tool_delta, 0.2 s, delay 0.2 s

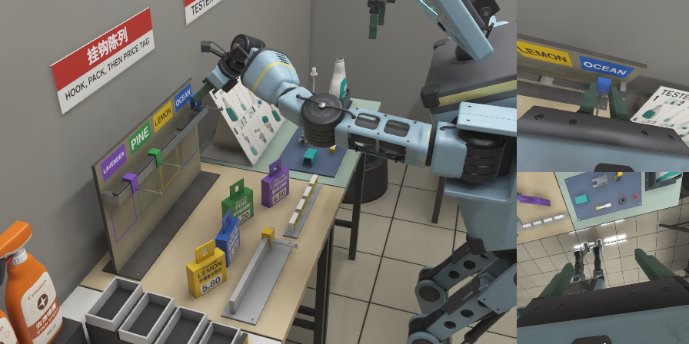R 327 552 1581, 0 100 0, 34 0 94, 110. L -174 685 1439, -66 71 24, 34 1 94, 23. Base. Camera 997, -1 55 84, 100 2 0

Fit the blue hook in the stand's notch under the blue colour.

L499500504500499500477 B500500500
